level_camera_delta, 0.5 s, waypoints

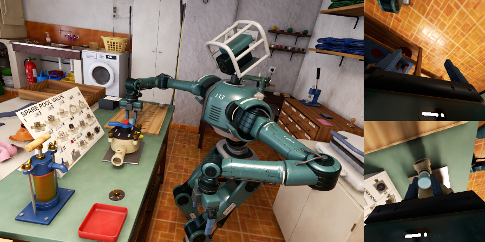R -223 501 1126, 0 100 0, 100 0 -8, 29. L 140 584 572, 0 100 0, 27 0 -96, 110. Base. Camera 1437, 5 38 92, 99 -12 0

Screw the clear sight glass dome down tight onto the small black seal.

R500499500500377500515 L500500500 B500500500
